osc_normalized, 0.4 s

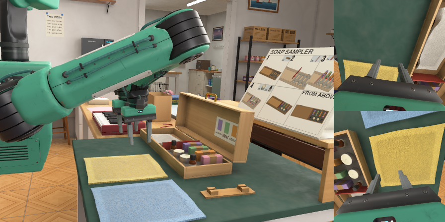R 433 -4 97, 9 1 -100, -100 0 -9, 52. L 433 164 97, 8 -1 -100, 100 -1 8, 52. Base. Camera 154 -957 379, 36 92 -17, 93 -36 5

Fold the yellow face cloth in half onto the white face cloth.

[-0.242, -0.388, -0.105, 0.002, 0.075, 0.000, -0.01, -0.243, -0.389, -0.098, 0.006, 0.081, 0.002, 0.01, 0.000, 0.000, 0.000]
